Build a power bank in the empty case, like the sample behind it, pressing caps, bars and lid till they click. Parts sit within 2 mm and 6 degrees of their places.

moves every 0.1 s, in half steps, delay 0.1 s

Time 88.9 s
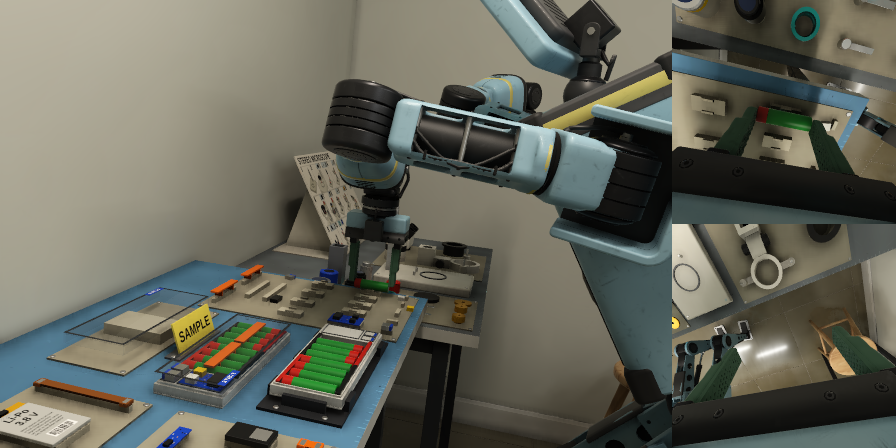C512 R618545662500600500538500593110e569505604 L525588535500600499597500476064e512513462

L495458476500454500500e503468468
L493454455499430498500
L490462434500416500500
L487476423500412500500
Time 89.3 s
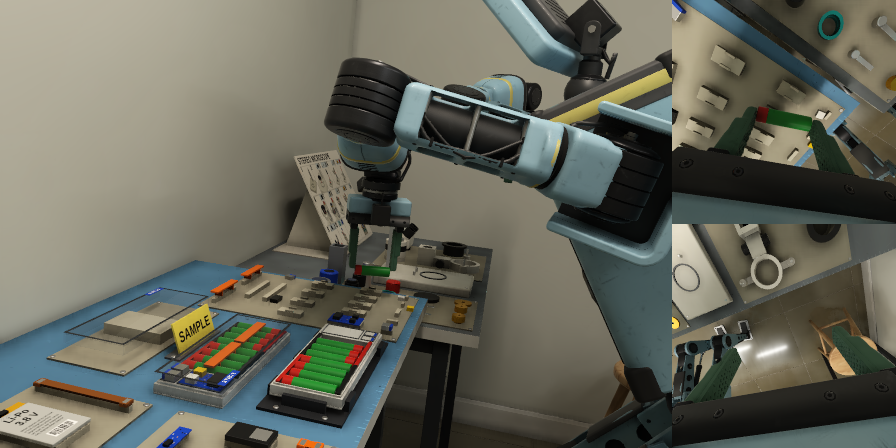C512 R618545662500600500538500593110e569504604 L524578528499600500599501517064e513507456

L486490416500410500500e513486417
L486496416500410500500e517490417
L486498416500410500500e521498416
L485498414499410498500e525502416
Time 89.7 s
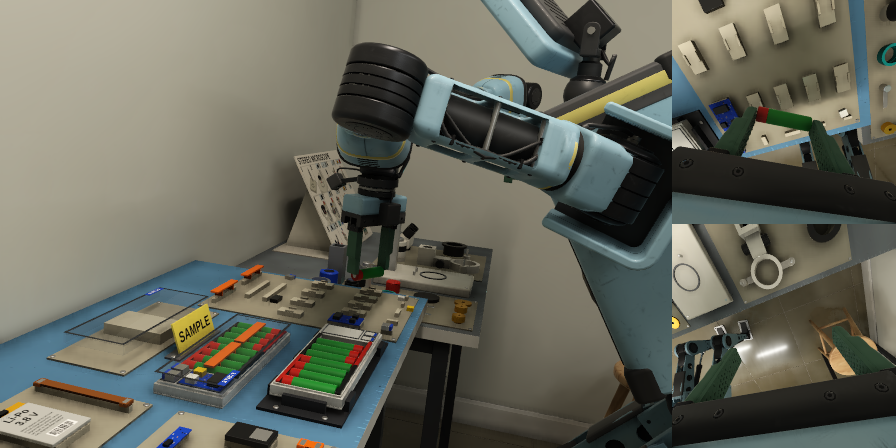C512 R618545662500600500538500593110e569504604 L521576509499600500565500576064e516504437

L485500414497410499500e529504414
L486500416498410501500e533510419
L486500416500410500500e540516418
L486500416500410500500e545514420
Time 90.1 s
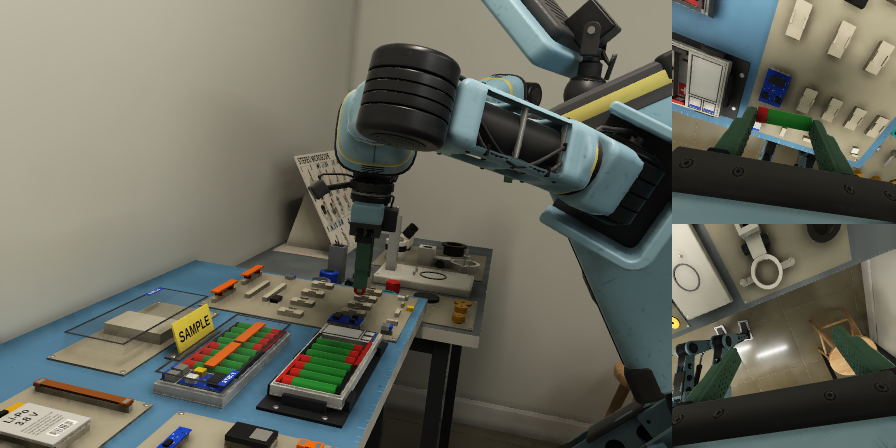C512 R618545662500600500538500593110e569504604 L518576491499600500502500600064e522505418

L488500415498410501500
L486500416498410501500
L486500421499414498500
L486500427500422500500
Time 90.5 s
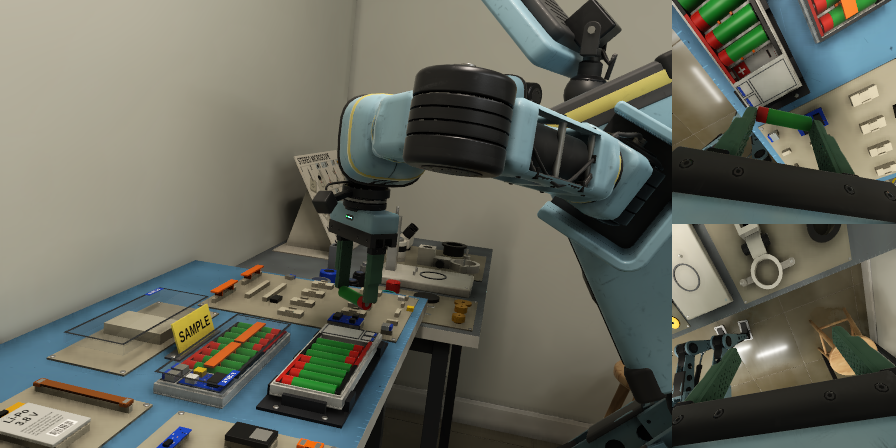C512 R618545662500600500538500593110e569504604 L515576472499600500438500579064e533510400

L489504437500432500500
L491508447500440500500
L493514461498452501500
L495520476498464501500
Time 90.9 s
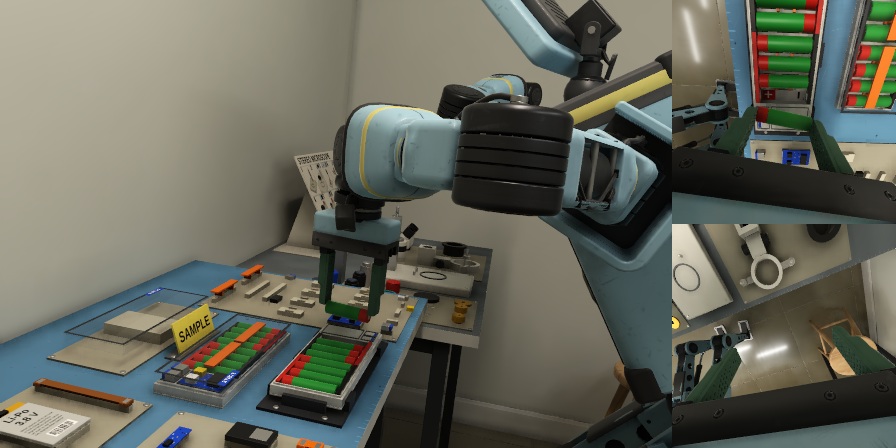C512 R618545662500600500538500593110e569504604 L513578458500600500408500539064e544517389

L499522487500478500500
L500518496500490500500
L500510500
hold
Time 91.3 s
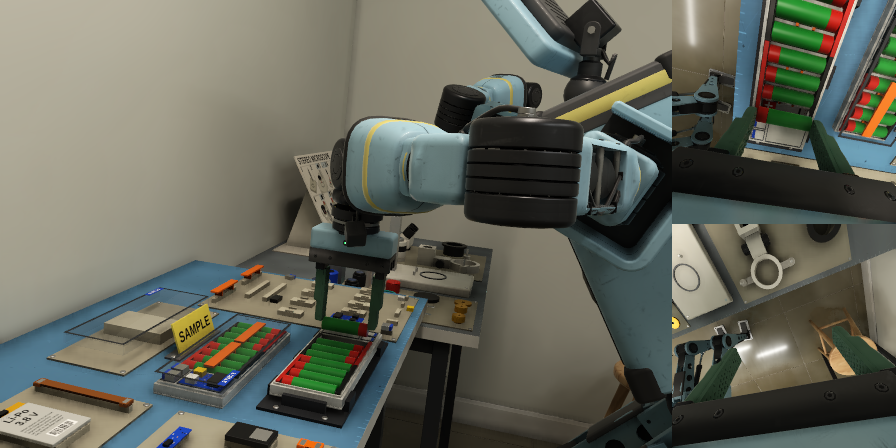C512 R618545662500600501538500593110e569504604 L513582456499600500403500525064e546519387

L501500502500500500500
L500500500
L500502500
L500510500
L500518500
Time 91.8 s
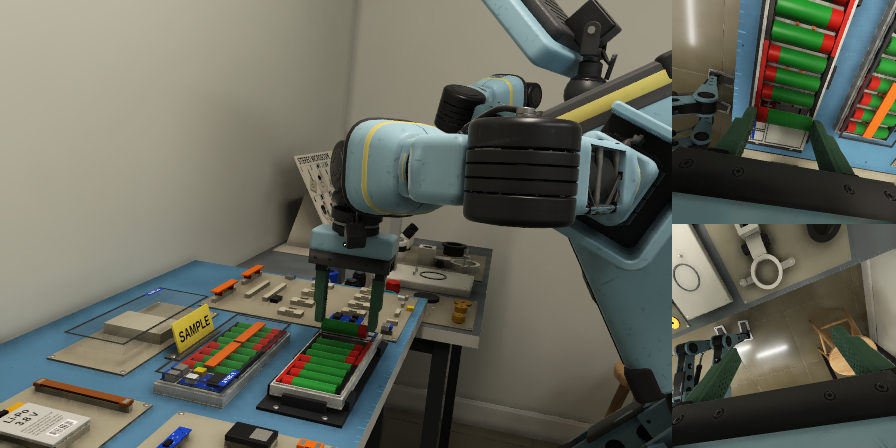C512 R618545662500600501538500593110e569504604 L513583456499600500403500525064e546519388

L500520500
L500518500
L500512500
L500508500
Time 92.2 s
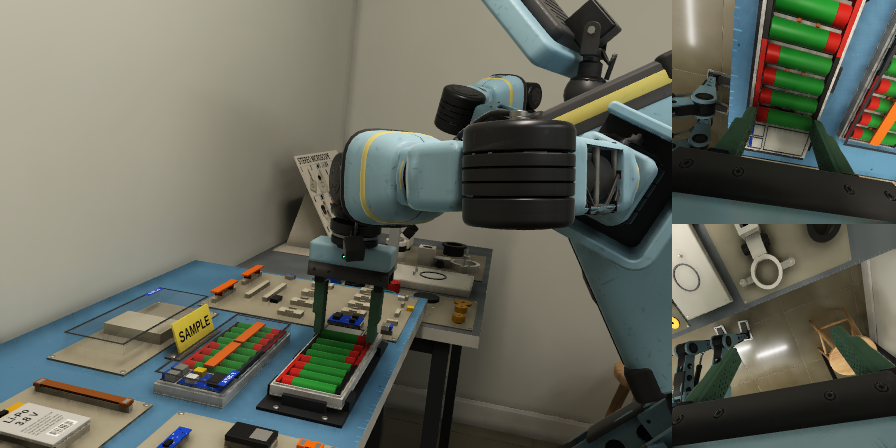C512 R618545662500600501538499593110e569504604 L513587456499600499403500525064e545520388

hold
hold
hold
L500500500500500500510
L500500500500500500507
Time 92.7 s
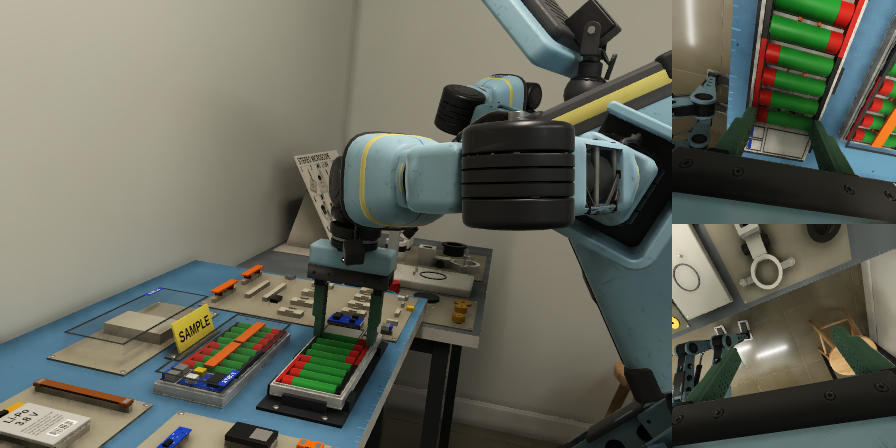C512 R618545662500600501538499593110e569504604 L513587456499600499403500525064e545520388

hold
hold
L500492500500502500500
L501476502500508500500
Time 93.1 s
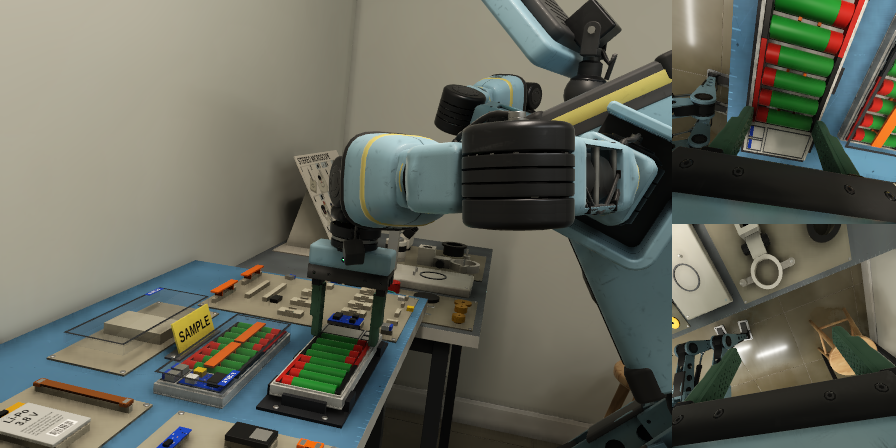C512 R618545662500600500538500593110e569504604 L513587456499600499403500525071e545520388

L508468512500528500460
L520468528500558500460
L530476546500578500467
L537488556500588500500e463478535
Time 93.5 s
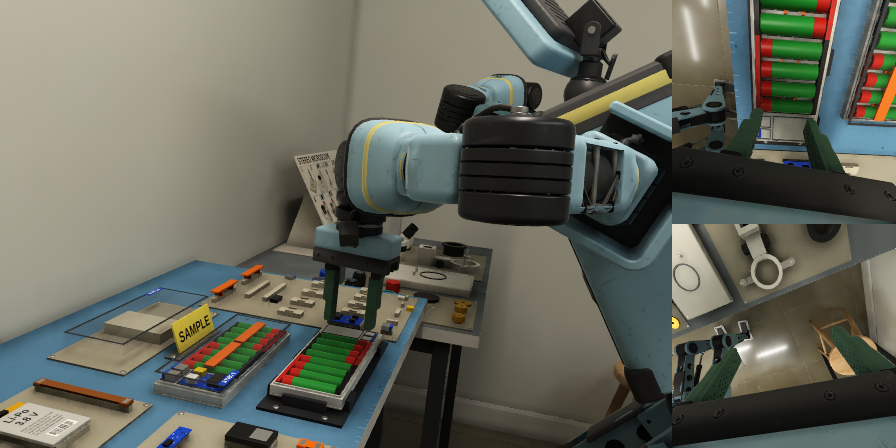C512 R618545662500600501538499593110e569504604 L515581459499600500412500547043e544519389

L541498560499592498500e457476540
L541500560499590498500e454476549
L537504556500584500500e458480548
L531506549502576499500e465486543
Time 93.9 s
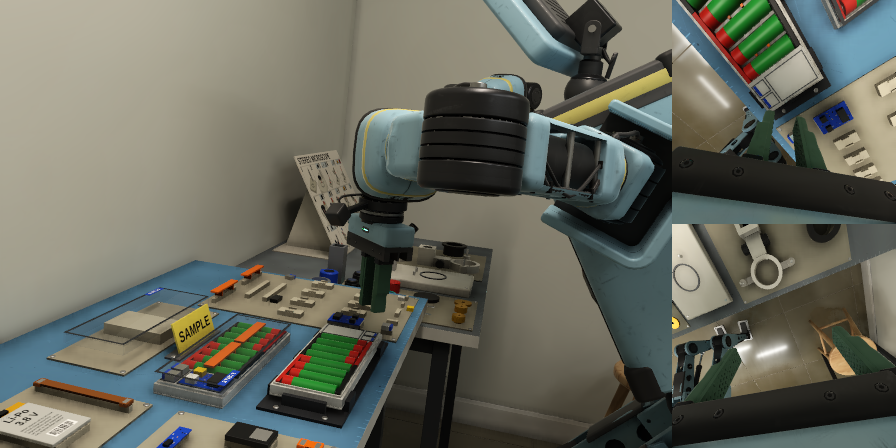C512 R618545662500600501538499593110e569504604 L523580472500600499461501592024e535514398

L527512540502566499500e470490540
L520520528500554500500
L511520519500540500500
L506520508502526499500
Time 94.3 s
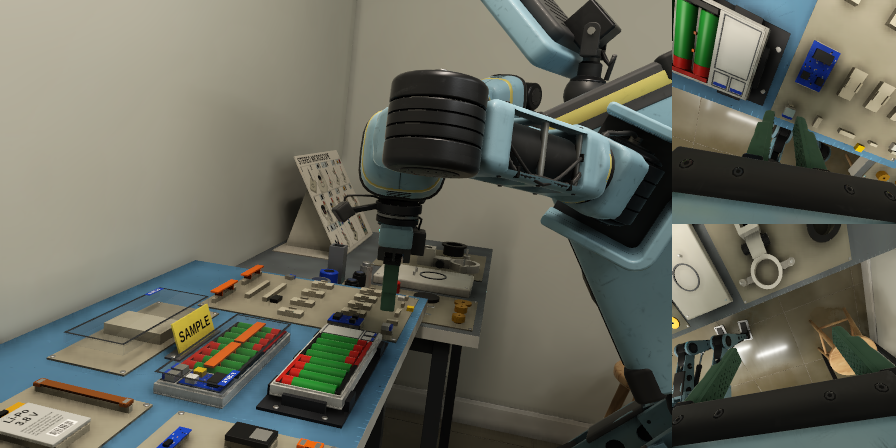C512 R618545662500600500538499593110e569505604 L529583481499600499512501599024e528511407

L501516502502514499500
L500510500500504500500
L500506500
L500504500
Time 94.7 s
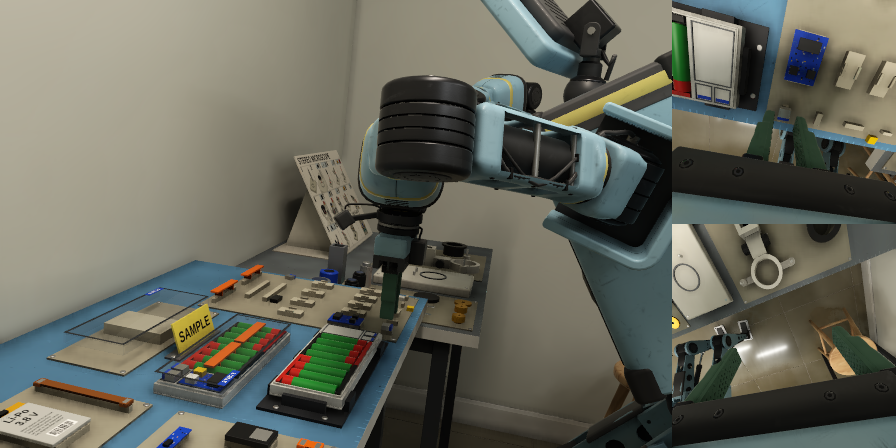C512 R618545662500600501538499593110e569504604 L529586482500600500525500597024e526513408

hold
hold
hold
L500508500
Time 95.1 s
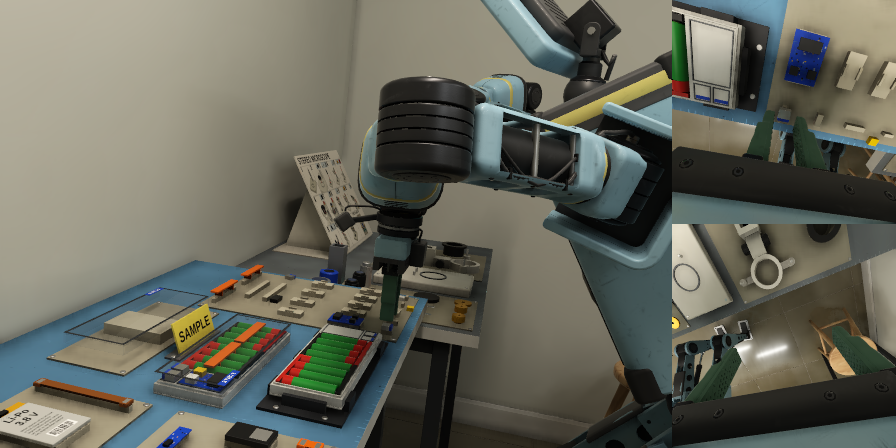C512 R618545662500600501538500593110e569504604 L529587482499600500524501597024e526513408

L500518500
L500520500
L500514500
L500508500
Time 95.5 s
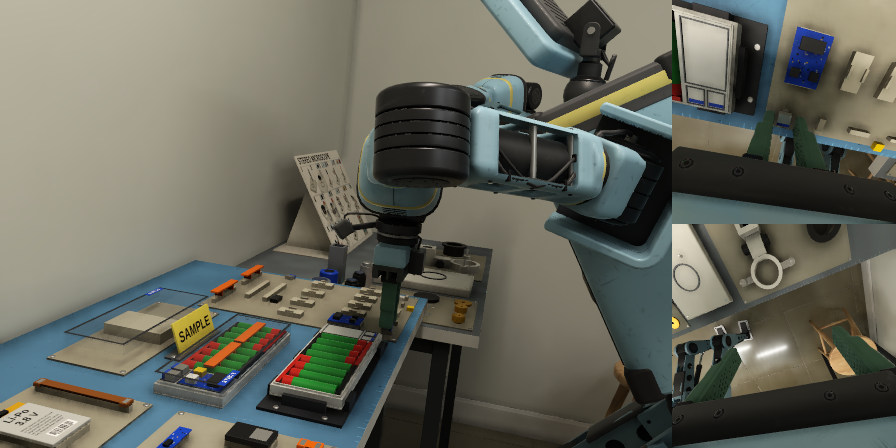C512 R618545662500600500538500593110e569504604 L529590482499600499524501597024e526514409

L500504500
L500502500
hold
L500500500500500500484
hold
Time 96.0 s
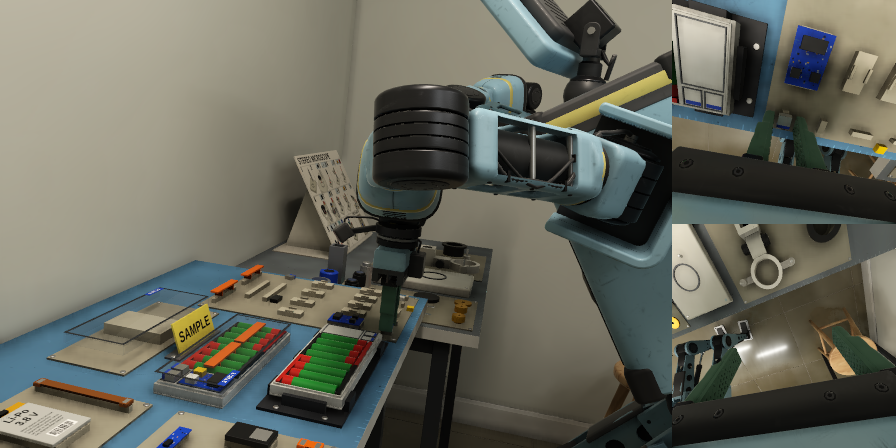C512 R618545662500600501538500593110e569504604 L529591482499600499524501597024e526515409

hold
hold
hold
hold
L500484500
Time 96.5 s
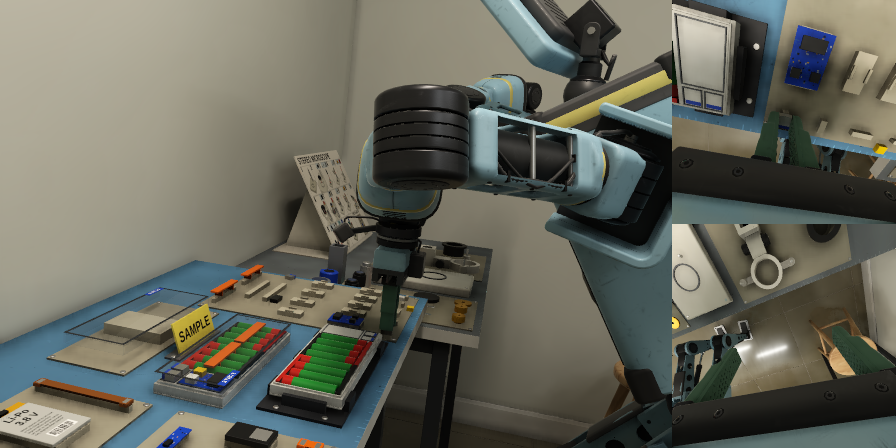C512 R618545662500600501538500593110e569504604 L529591482499600499524501597014e526515409

L498466496
L493450479
L484446459e539486451
L477464445e548498445
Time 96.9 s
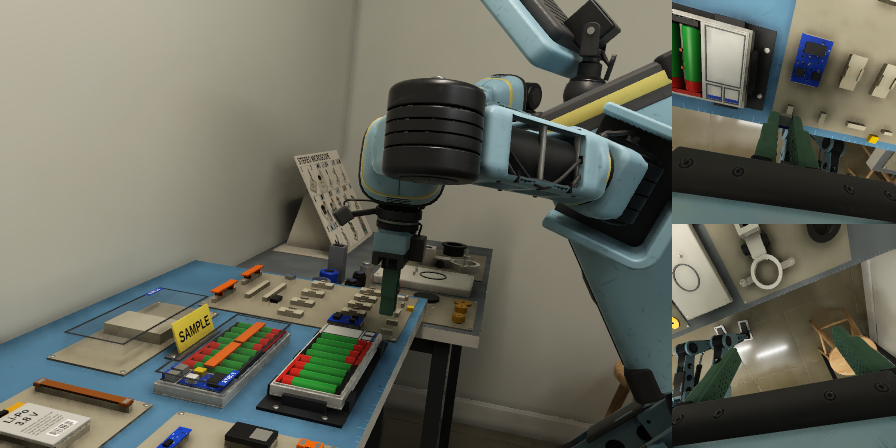C512 R618545662500600500538500593110e569504604 L528582479499600500524500597014e528513406

L476488438
L477506445
L481516458
L489520476
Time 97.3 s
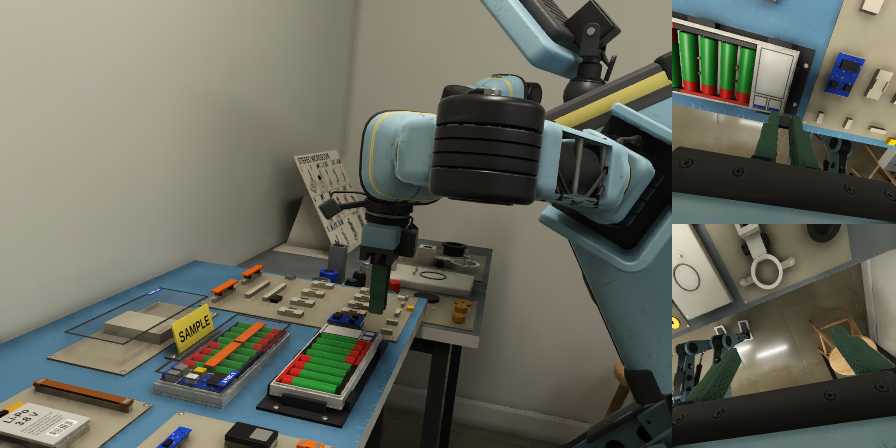C512 R618545662500600500538500593110e569505604 L523580467500600500524500597014e539516394

L498518490500502500500
L499514498
L500508500
hold
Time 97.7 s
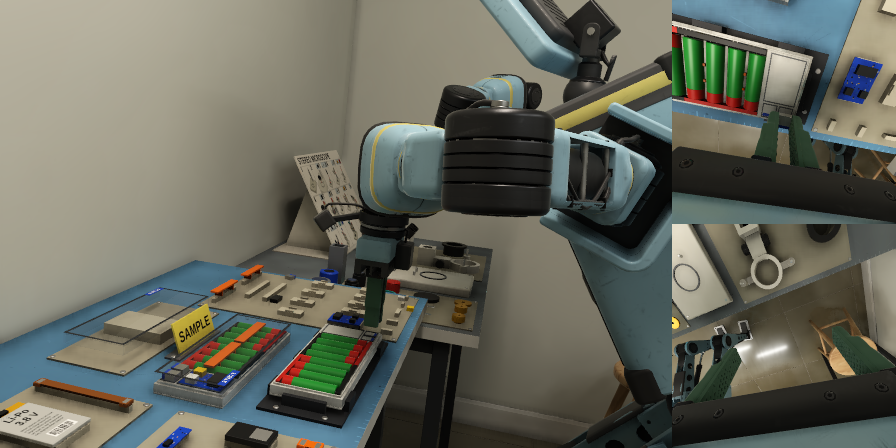C512 R618545662500600500538500593110e569505604 L522584465500600500525500597014e541518391

L500502500
hold
hold
L500506500
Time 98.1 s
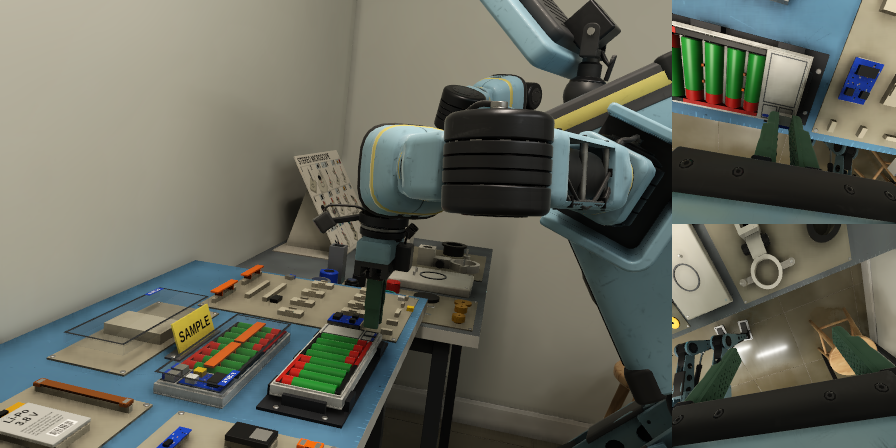C512 R618545662500600500538500593110e569505604 L522584465500600500525500597014e541518391

L498512501
L498512501
L500508500
L500506500
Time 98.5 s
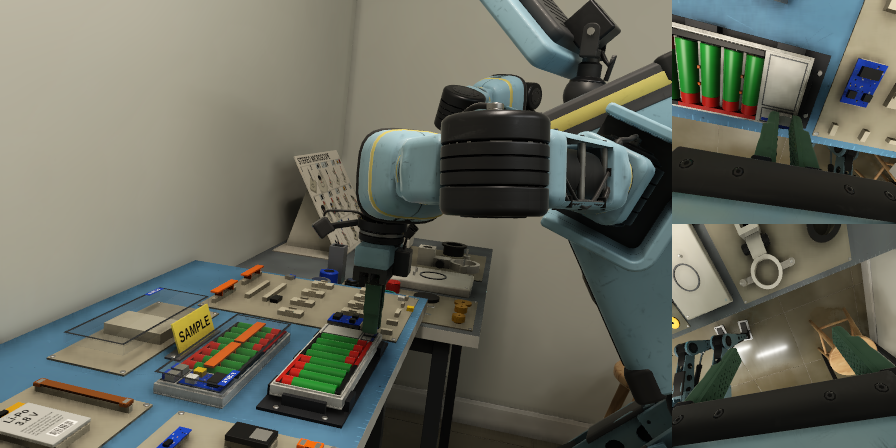C512 R618545662500600500538499593110e569505604 L522586465500600500525500597014e541519392

L500506500
hold
hold
L500502500500500500510
L500500500500500500504
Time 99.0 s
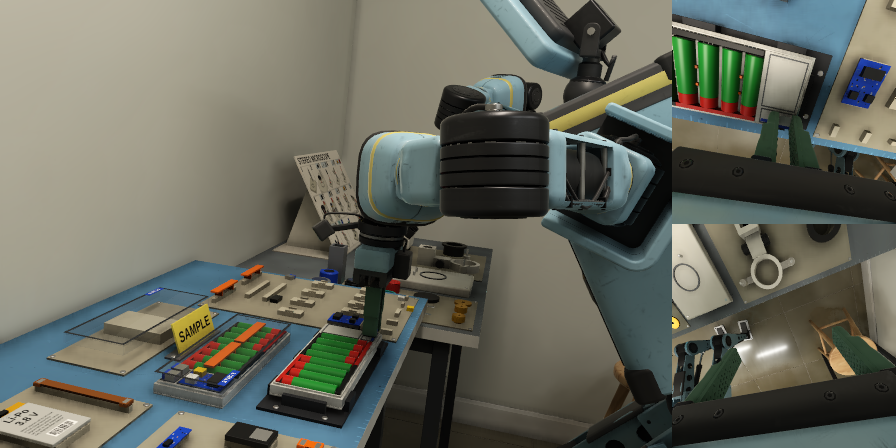C512 R618545662500600500538500593110e569505604 L522587465500600500525500597014e541519392

L500498500
L499482503
L495466509
L483466539500504500500e467472533
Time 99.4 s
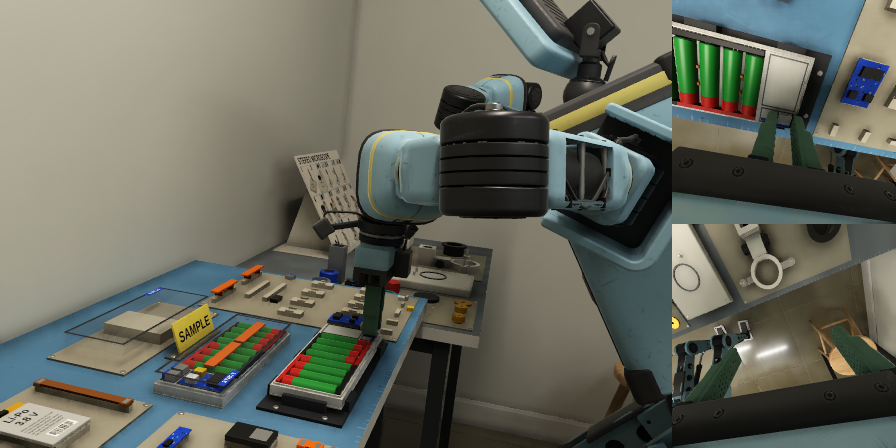C512 R618545662500600501538499593110e569505604 L522586465500600500525500597018e541518392

L467472572500508500507e438456570
L458486596500510500500
L454496607500510500500
L453498609500510500500
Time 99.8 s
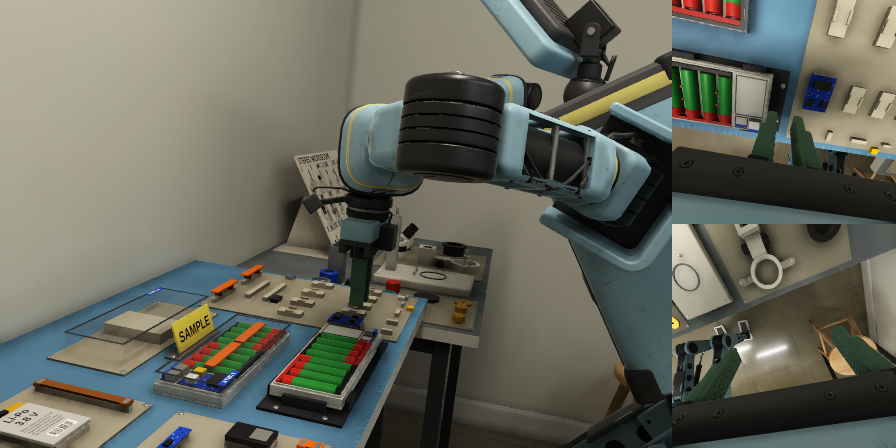C512 R618545662500600500538499593110e569505604 L516580479500600500530500596018e529511405

L451500610500510500500
L451502610500510500500
L451502610501510502500e467492610
L451500610501510502500
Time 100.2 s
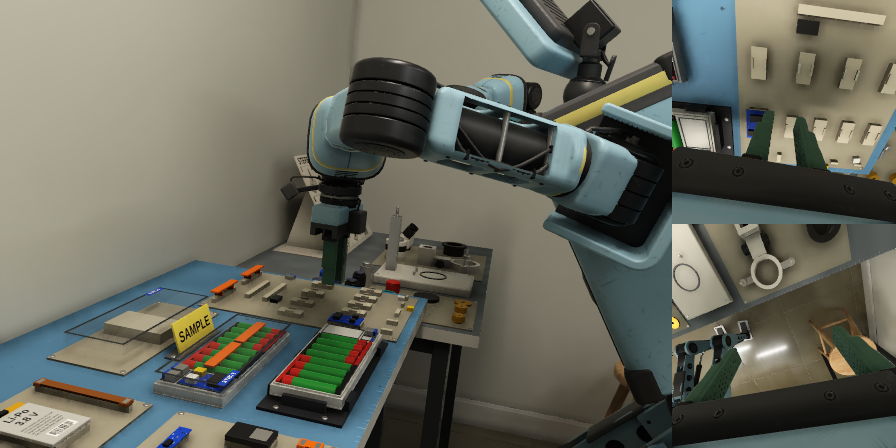C512 R618545662500600501538499593110e569505604 L505580503500600499537501593025e517508430

L451500610501510502500
L453500605503510501500
L455502600503510501500
L458506587500510500500
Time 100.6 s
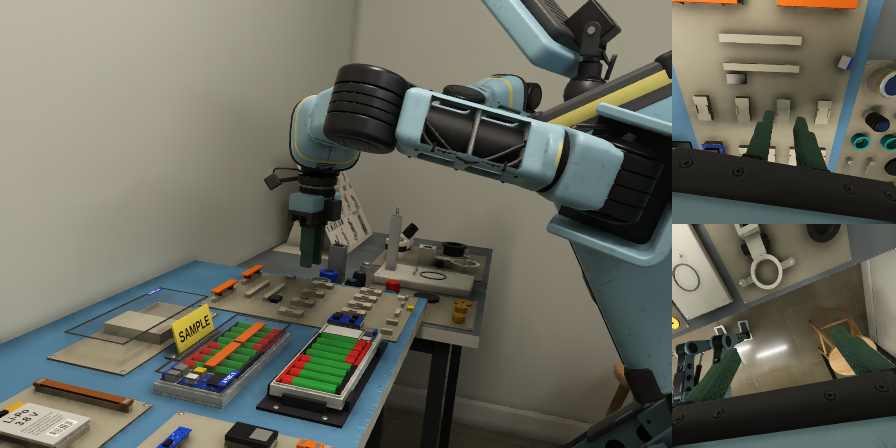C512 R618545662500600501538499593110e569504604 L494579527500600499544500590025e512509455

L464512576501508502500
L471522557501506502500
L479530540501504502500
L488530521
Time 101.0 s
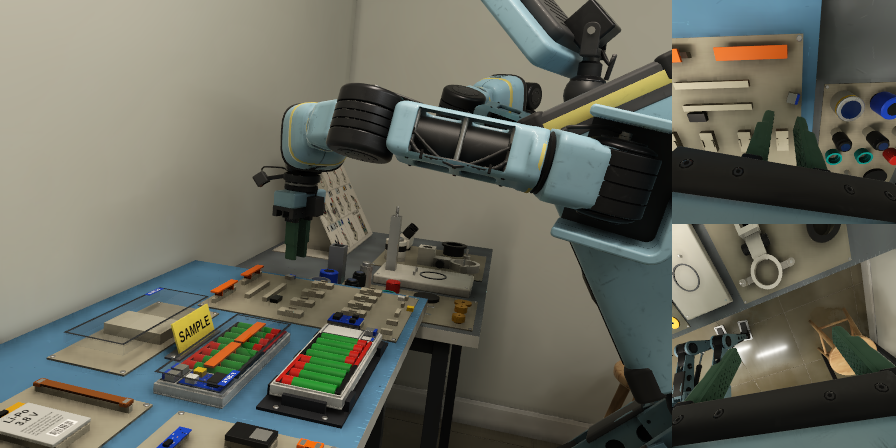C512 R618545662500600501538499593110e569504604 L487582544500600500549500587025e514515474

L494526507500502500500
L497516499
L499510498
L499504498501500502500
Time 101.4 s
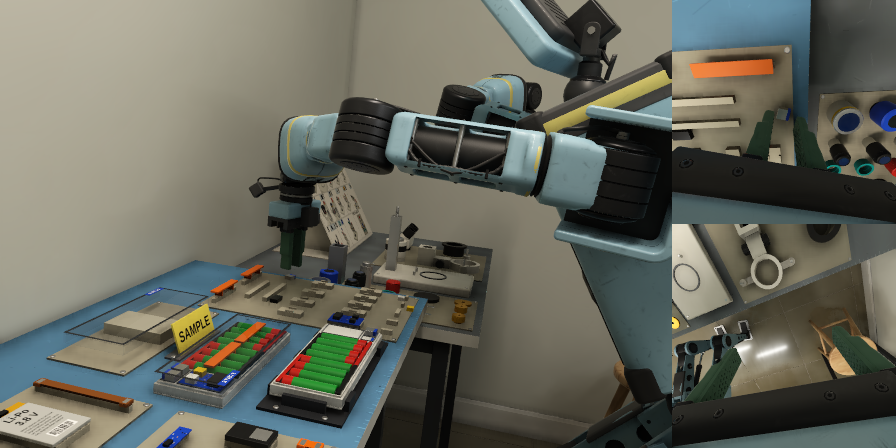C512 R618545662500600501538499593110e569504604 L485588547500600499551500586025e514519478

hold
hold
hold
L500508500
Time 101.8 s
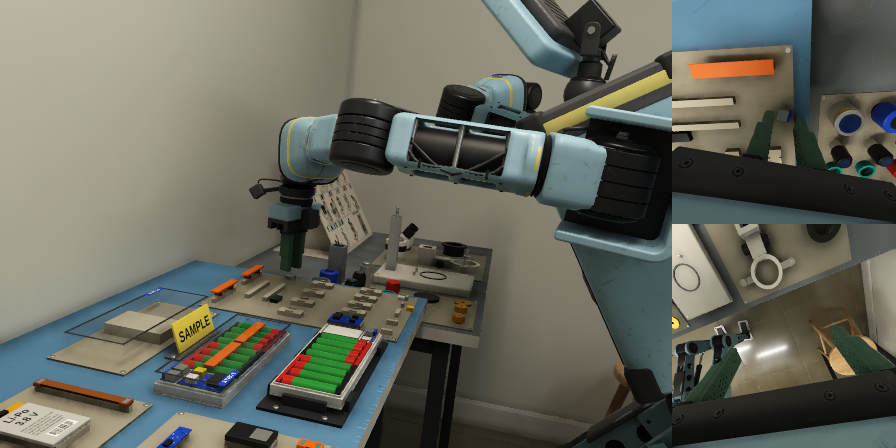C512 R618545662500600501538500593110e569504604 L485588547500600500551500586025e514519478

L500518500
L500520500
L500514500
L500508500
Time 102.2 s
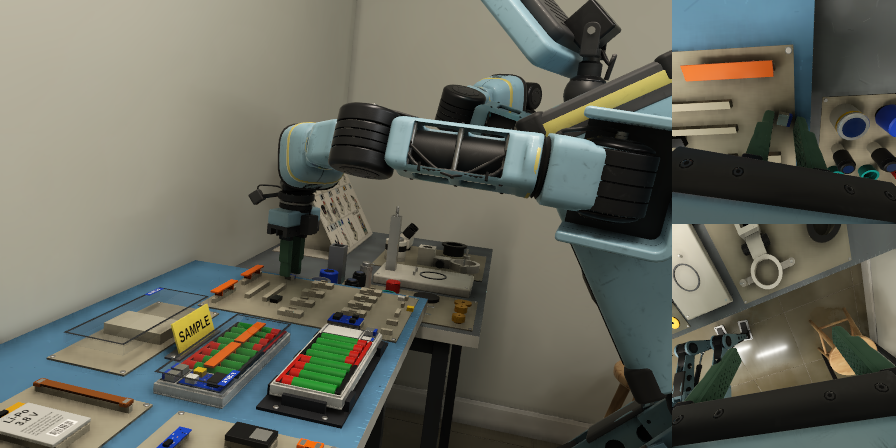C512 R618545662500600500538500593110e569504604 L485591547500600500551500586025e514520478

L500506500
hold
hold
L500500500500500500484
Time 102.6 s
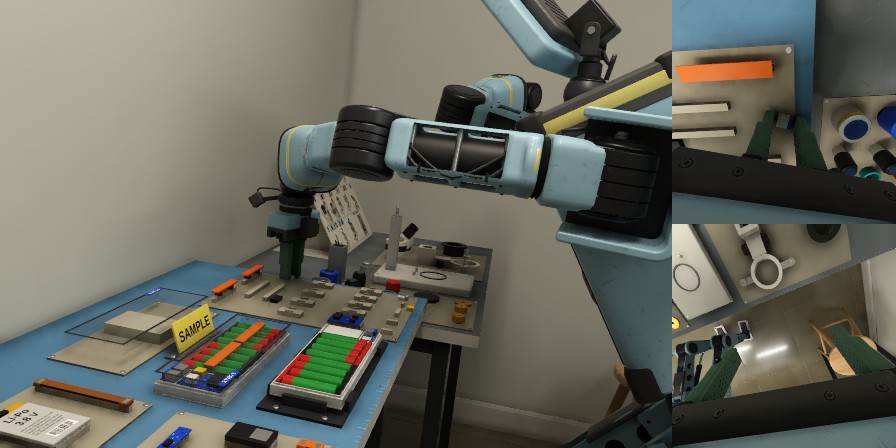C512 R618545662500600500538500593110e569504604 L485592547500600500551500586025e514521478

hold
hold
hold
hold
L500500500500500500494
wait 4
L499482498500504500500
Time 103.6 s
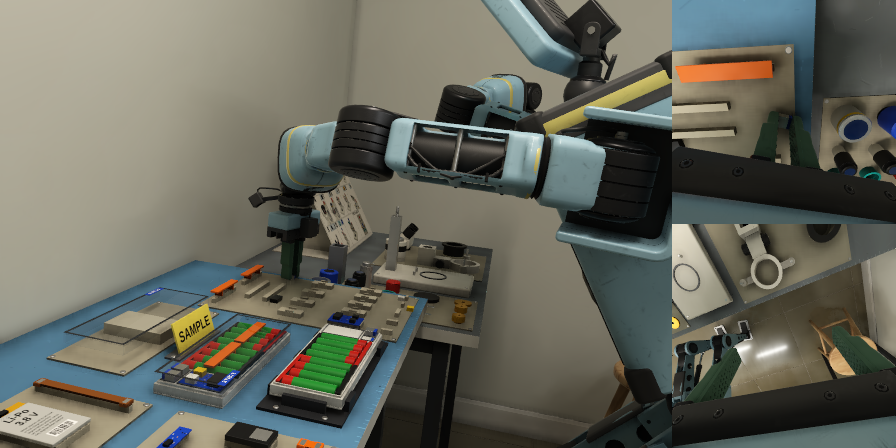C512 R618545662500600500538500593110e569504604 L485592547500600500551500586015e514521478

L503462492500510500500
L515446465500524500500
L528442432500536500500e488448420
L536456405500542500500
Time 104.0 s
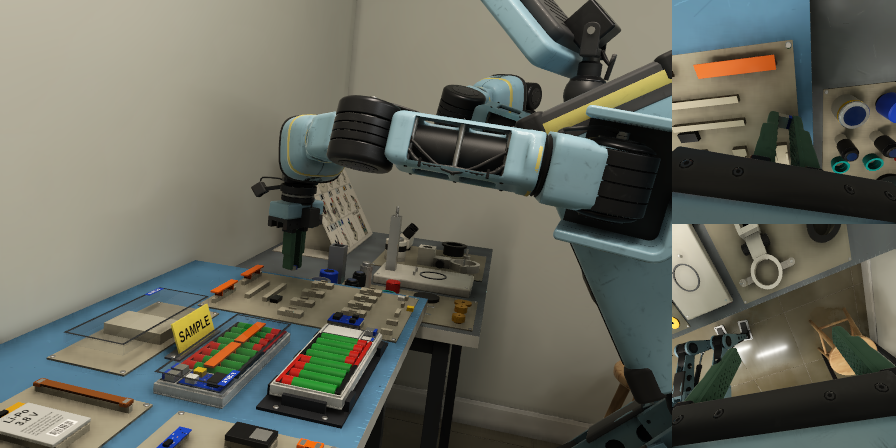C512 R618545662500600500538500593110e569504604 L487585544499600500559501581015e513517473

L544476390499544498500
L546490384499546498500
L546498384499546498500
L548502384497546499500
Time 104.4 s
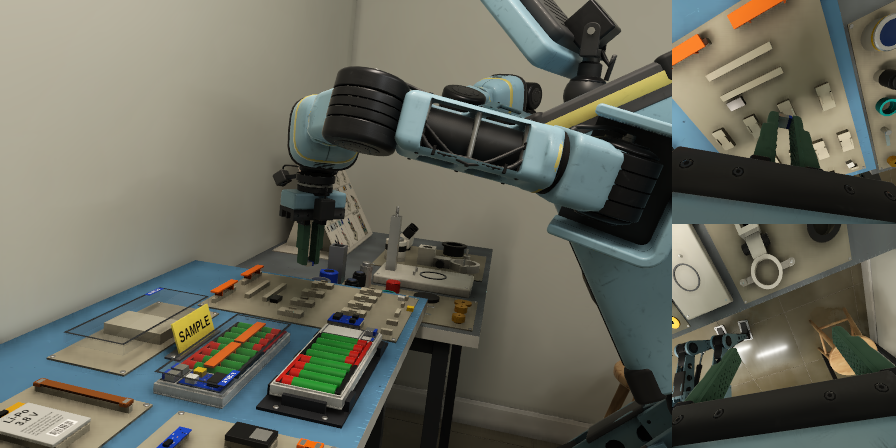C512 R618545662500600500538500593110e569504604 L496579521499600501582501558015e513509448

L548500384497546499500
L548500384499546498500
L545502383499544498500e552508382
L544502385499544498500e560508391
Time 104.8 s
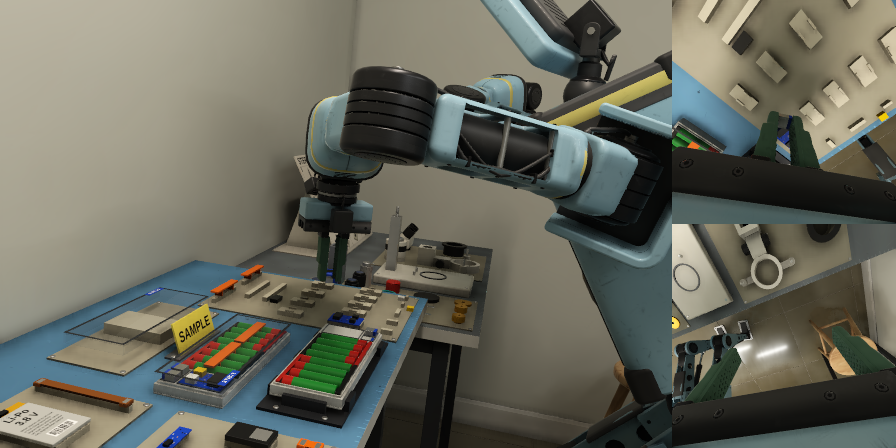C512 R618545662500600500538500593110e569504604 L506579496499600500597501526015e519511421

L545500391497542499500
L541502402497538499500
L535502414500534500500
L527508430500528500500
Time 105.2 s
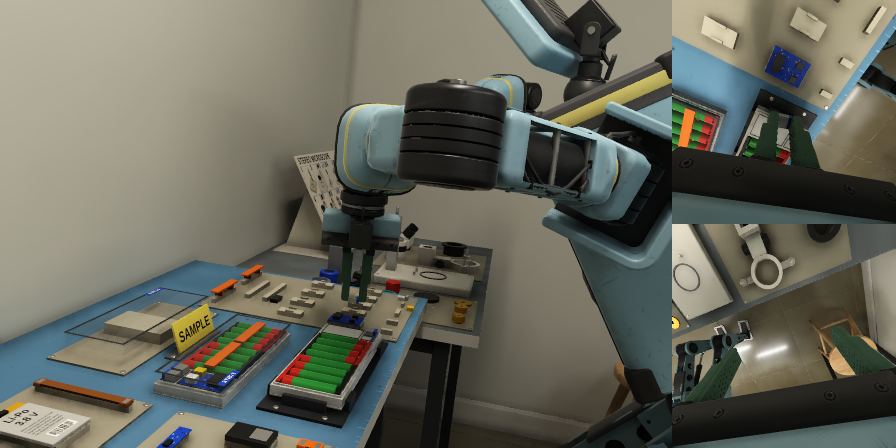C512 R618545662500600500538500593110e569504604 L516579473499600500600501495015e534515399

L521514444497522499500
L513520466497516499500
L507522486500510500500
L501518497
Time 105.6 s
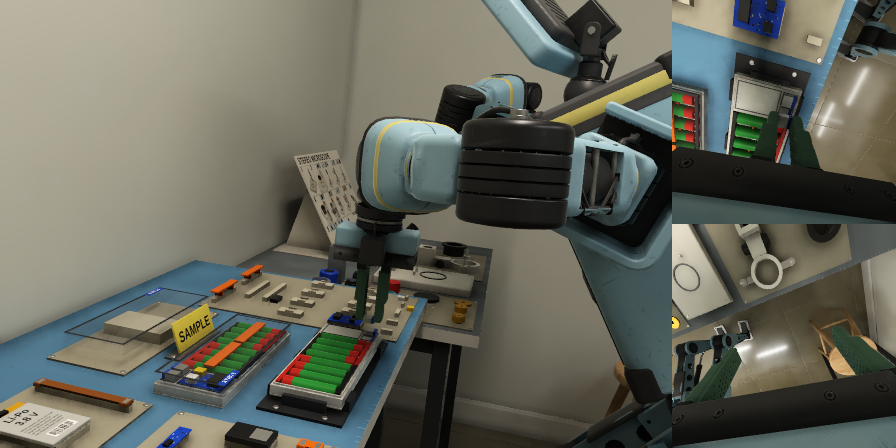C512 R618545662500600500538500593110e569504604 L521582461500600500597500477015e545520388

L500510500
L500504500
hold
hold
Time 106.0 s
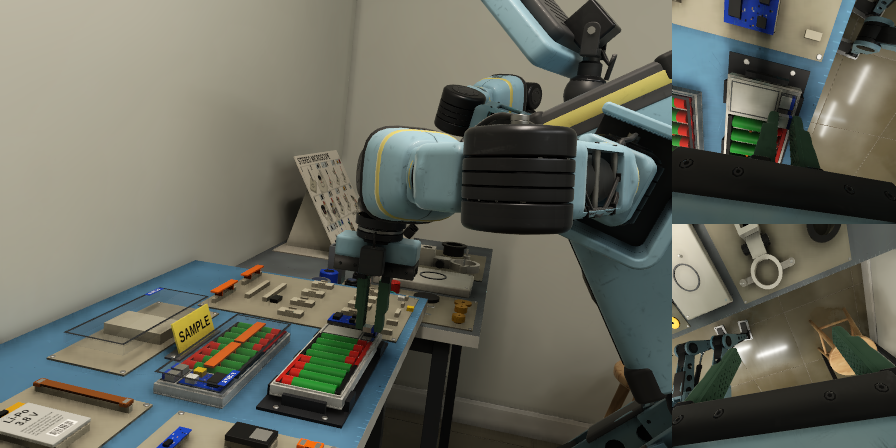C512 R618545662500600501538500593110e569504604 L521584460500600500597500476015e545521388

L498506501
L498512501
L500512500500502500500
L500510500
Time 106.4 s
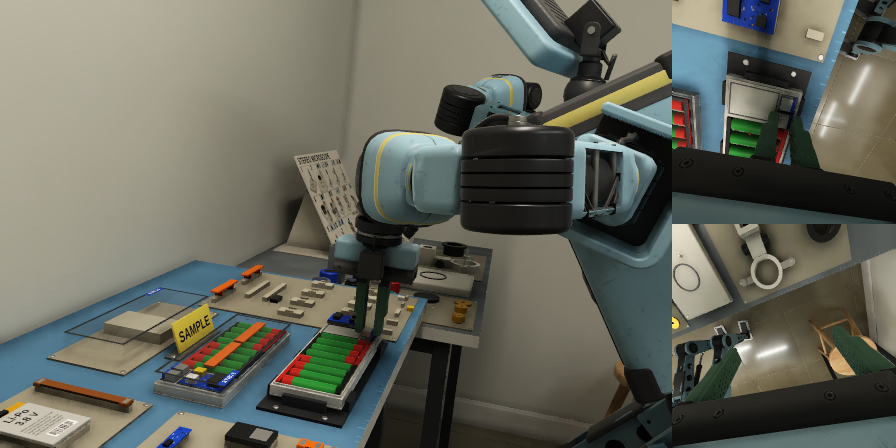C512 R618545662500600500538500593110e569504604 L521586460500600500597500476015e545521388

L500506500
L500504500
hold
hold
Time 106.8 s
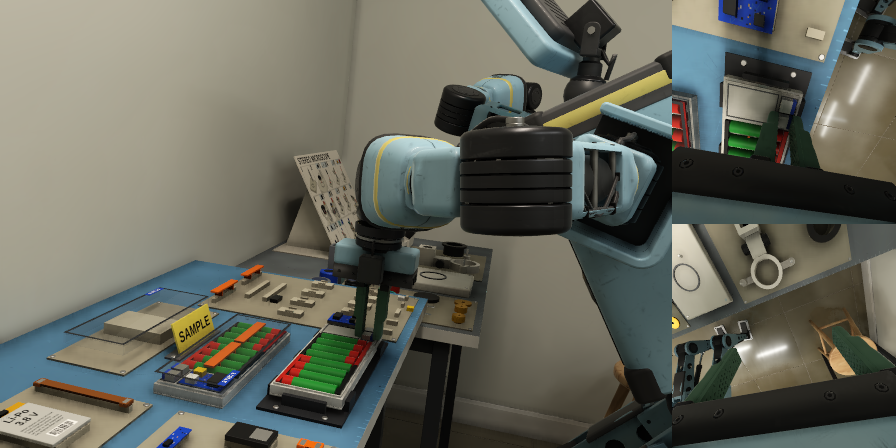C512 R618545662500600501538500593110e569504604 L521587460499600500597500475015e545521388

L500502500500500500510
L500502500500500500506
hold
hold
L500496500
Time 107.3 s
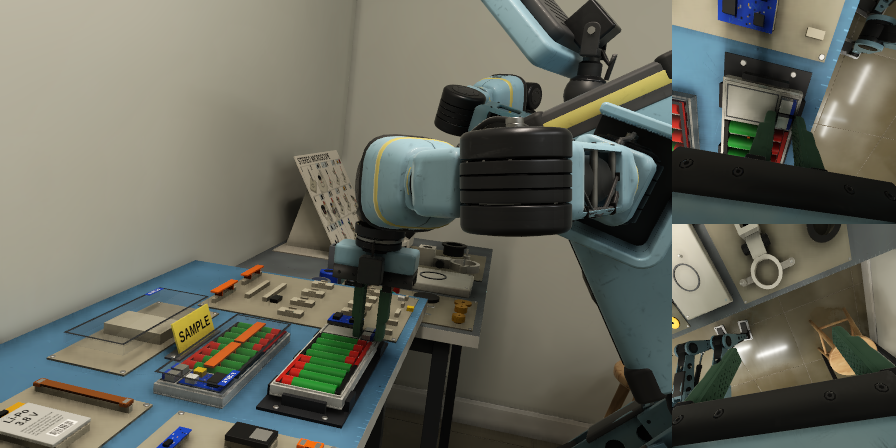C512 R618545662500600500538500593110e569504604 L521587460499600500597500475021e545521388

L500484500
L498470505500500500525
L491466533
L484470560e445464549
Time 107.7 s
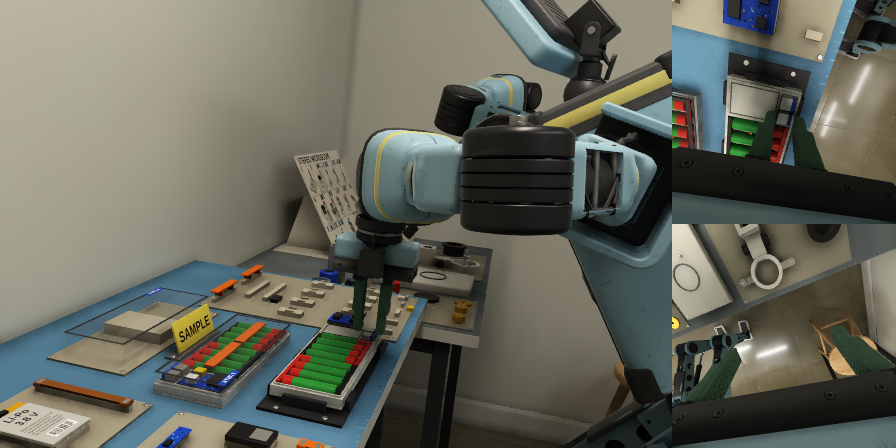C512 R618545662500600501538499593110e569504604 L521584460499600500597501475028e545521388

L479482578e432460568
L477494583e432470577
L480502577
L482508566
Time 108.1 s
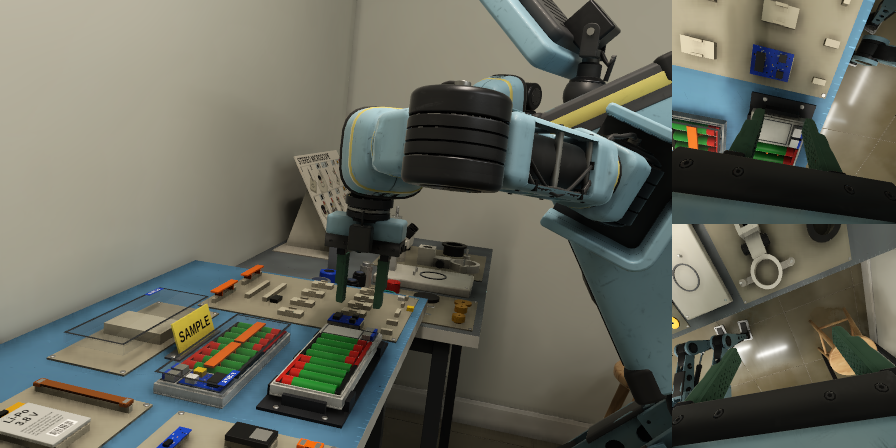C512 R618545662500600500538499593110e569505604 L516580476499600499597500475046e531513402

L486518551
L490524535
L495524518
L500520504
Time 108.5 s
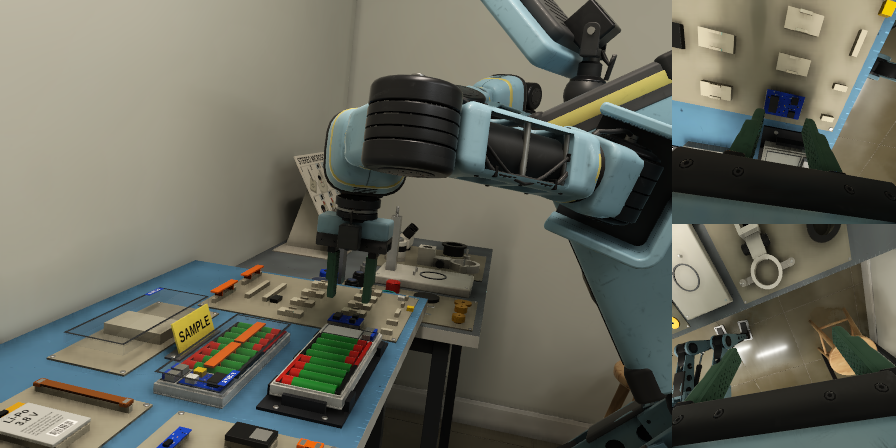C512 R618545662500600501538499593110e569504604 L513583488500600499597500475046e523513414

L500514500
L500508500
hold
hold
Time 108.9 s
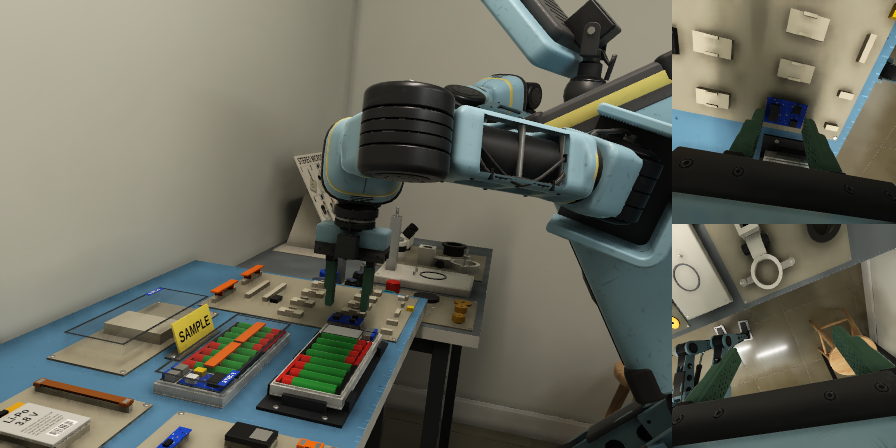C512 R618545662500600501538499593110e569504604 L513586489499600500597501475046e522514415

hold
L500508500
L500518500
L500520500
L500516500
